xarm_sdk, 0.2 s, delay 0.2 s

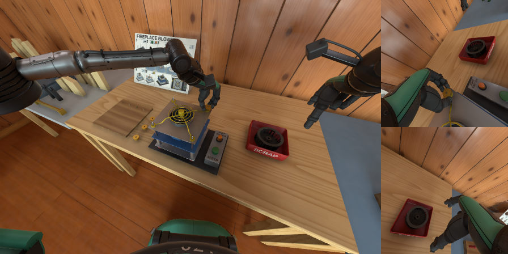R 438 -322 228, 0 0 -100, 82 -57 0, 96, tips 15 -12 123, 23 106 124, 6 106 126, -10 40 66, -22 39 60. L 525 -30 167, 1 0 -100, -63 78 -1, 18, tips 16 -29 124, 24 -63 126, 6 -62 125, -10 -42 57, -22 -42 51. Base. Head 4 41. Camera 143 6 481, 65 5 -75, 7 -100 -1
right.set_servo_cartesian([438.3, -322.3, 228.0, -179.9, 0.2, 55.2])
right.set_gripper_position(850)
right.move_thumb(15.4, -12.3, 123.0)
right.move_index(23.4, 106.0, 124.1)
right.move_middle(6.1, 106.2, 125.6)
right.move_ring(-9.9, 40.1, 65.9)
right.move_little(-21.5, 38.7, 59.8)
left.set_servo_cartesian([525.1, -30.1, 167.4, -179.7, 0.7, -140.9])
left.set_gripper_position(160)
left.move_thumb(15.5, -29.3, 124.2)
left.move_index(24.5, -63.1, 125.8)
left.move_middle(6.3, -61.8, 125.0)
left.move_ring(-9.9, -41.9, 56.5)
left.move_little(-21.9, -41.8, 51.5)
base.move(0.0, 0.0, 0.0)
head.move(4.0, 41.1)

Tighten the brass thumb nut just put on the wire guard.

right.set_servo_cartesian([438.0, -322.4, 227.7, -179.9, 0.2, 55.2])
right.move_thumb(15.5, -12.4, 123.2)
right.move_index(23.4, 106.0, 124.2)
right.move_middle(6.0, 106.7, 125.5)
right.move_ring(-9.9, 40.0, 65.9)
right.move_little(-21.3, 38.6, 59.8)
left.set_servo_cartesian([526.8, -30.1, 166.8, -179.9, 0.7, -183.8])
left.set_gripper_position(27)
left.move_thumb(16.2, -46.3, 118.5)
left.move_index(22.7, -53.8, 123.0)
left.move_middle(6.0, -54.3, 121.7)
left.move_ring(-10.0, -42.1, 55.9)
left.move_little(-21.3, -41.1, 52.1)
base.move(0.0, 0.1, 0.0)
